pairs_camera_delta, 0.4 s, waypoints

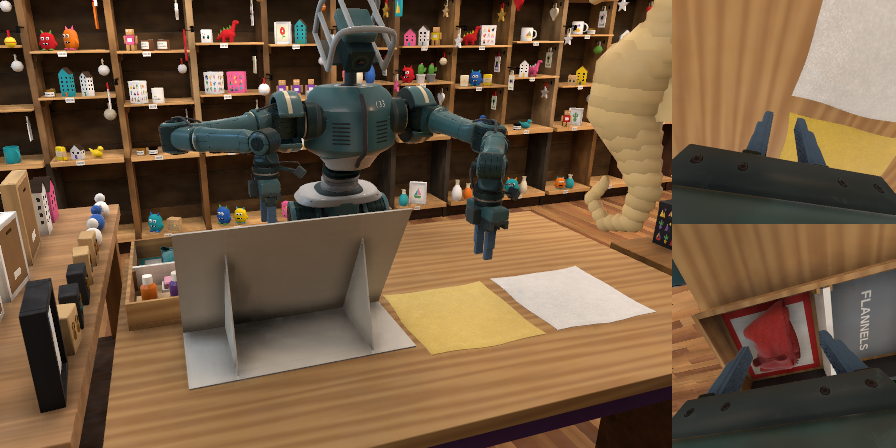R -172 -2 1368, 0 94 33, 29 32 -90, 90. L 352 66 1283, 0 94 33, 30 31 -90, 30. Base. Camera 560, -1 -94 -33

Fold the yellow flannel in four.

R: position x=+99 y=+15 z=-53 rotation rx=+0.1 ry=+0.0 rz=+0.1 grip=-26 | L: position x=+0 y=+0 z=+0 | base forward=+0 left=+0 turn_left=+0.0
